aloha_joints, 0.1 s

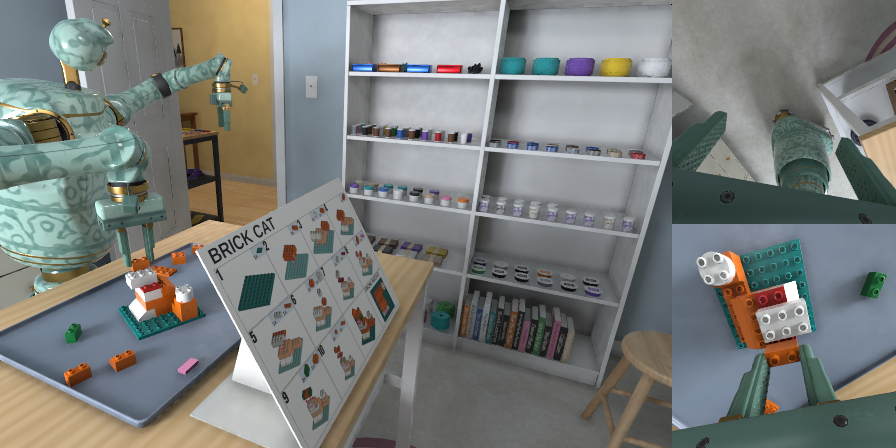R joints 111 102 -95 123 -129 115 45, 344 -478 115, 0 -1 -100, -88 -47 1, 30. L joints 139 61 -106 99 157 -130 98, 479 352 275, -1 0 -100, 23 -97 -1, 110. Torso joints 234. Base. Camera 568 -1284 462, 20 92 -34, 98 -20 2
[2.426, 1.066, -1.855, 1.736, 2.738, -2.270, 1.716, 1.00, 1.939, 1.772, -1.658, 2.143, -2.243, 2.012, 0.782, 0.28, 0.234, 0.000, 0.000, 0.000]

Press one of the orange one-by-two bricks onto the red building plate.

[2.426, 1.067, -1.855, 1.737, 2.737, -2.270, 1.716, 1.00, 1.933, 1.775, -1.670, 2.139, -2.232, 1.986, 0.777, 0.00, 0.234, 0.000, 0.000, 0.000]
